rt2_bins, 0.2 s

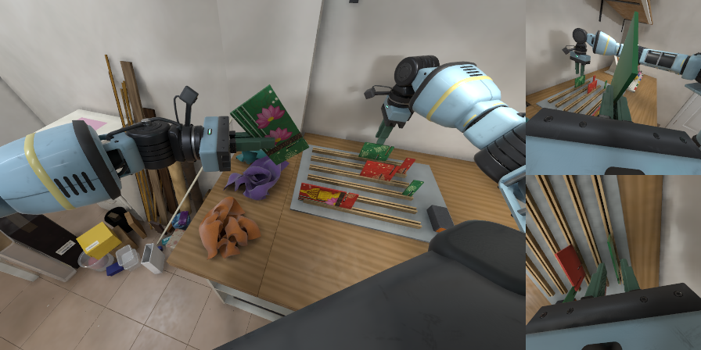R 561 -585 116, -1 0 -100, 81 -59 -1, 26. L 473 -142 279, -23 -97 -5, -97 23 0, 3. Base. Camera 189 -27 511, 64 -23 -73, -34 -94 0

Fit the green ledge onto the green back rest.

0 128 127 116 128 127 128 195 128 128 128 128 128 128 254 128 128 128
